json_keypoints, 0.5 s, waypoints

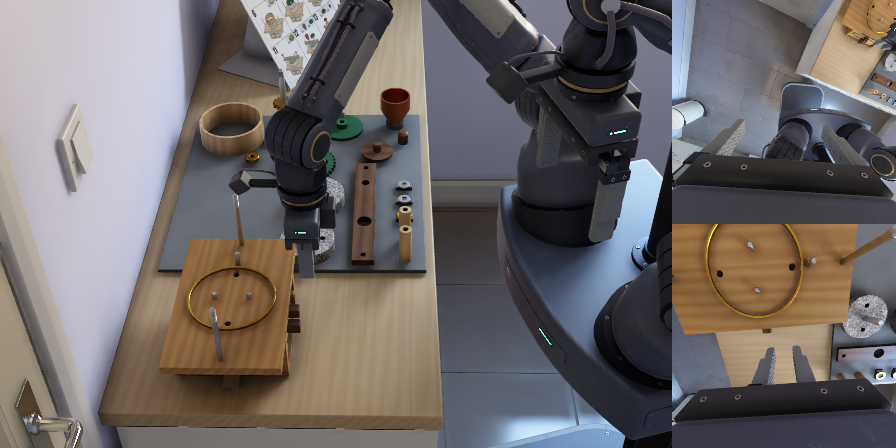R 473 -135 135, 0 0 -100, -29 -96 0, 24. L 267 221 493, 0 0 -100, 0 -100 0, 110. Base. Camera 653 864 1070, -17 -74 -65, -97 25 -4
{"right": {"points": [472.9, -135.7, 255.5, 479.3, -114.2, 135.5, 466.6, -156.6, 135.4]}, "left": {"points": [267.6, 220.8, 612.6, 267.4, 155.6, 492.7, 267.4, 285.6, 492.5]}, "base": [0.0, 0.0, 0.000]}

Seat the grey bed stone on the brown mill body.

{"right": {"points": [439.7, -308.8, 221.7, 446.7, -284.5, 101.8, 432.1, -332.6, 101.7]}, "left": {"points": [268.0, 219.4, 612.9, 267.9, 154.4, 492.9, 268.0, 284.4, 492.9]}, "base": [-0.2, 0.0, 0.000]}
